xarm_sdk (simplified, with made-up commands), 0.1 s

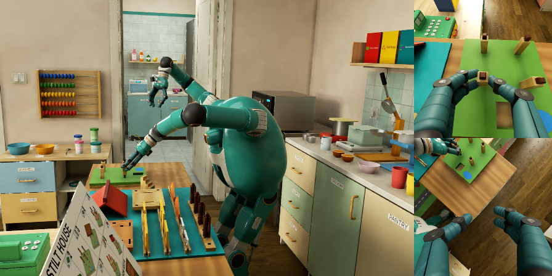R 362 -304 321, 31 21 -93, 53 -85 -2, 38, tips 0 -28 145, 12 27 147, -12 27 146. L 588 0 79, 69 -12 -72, -20 -98 -2, 12, tips 0 14 144, 12 -15 146, -12 -14 146. Base. Camera 897 1650 578, -39 -90 -21, -92 39 3
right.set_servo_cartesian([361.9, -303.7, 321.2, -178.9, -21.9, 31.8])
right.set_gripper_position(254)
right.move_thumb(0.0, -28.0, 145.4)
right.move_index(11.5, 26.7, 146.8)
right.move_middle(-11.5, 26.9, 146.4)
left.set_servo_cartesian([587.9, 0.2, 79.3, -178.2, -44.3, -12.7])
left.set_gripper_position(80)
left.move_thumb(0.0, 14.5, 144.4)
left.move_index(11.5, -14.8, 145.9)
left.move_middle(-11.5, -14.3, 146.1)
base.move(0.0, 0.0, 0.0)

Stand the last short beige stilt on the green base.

right.set_servo_cartesian([362.0, -303.8, 321.2, -178.9, -21.9, 31.8])
right.set_gripper_position(256)
right.move_thumb(0.0, -27.3, 145.3)
right.move_index(11.5, 26.2, 146.9)
right.move_middle(-11.5, 26.7, 146.3)
left.set_servo_cartesian([587.9, 0.2, 73.3, -178.1, -44.3, -12.7])
left.set_gripper_position(0)
left.move_thumb(0.0, -6.6, 133.7)
left.move_index(11.5, 2.1, 139.0)
left.move_middle(-11.5, 4.5, 137.4)
base.move(-0.1, 0.0, 0.0)
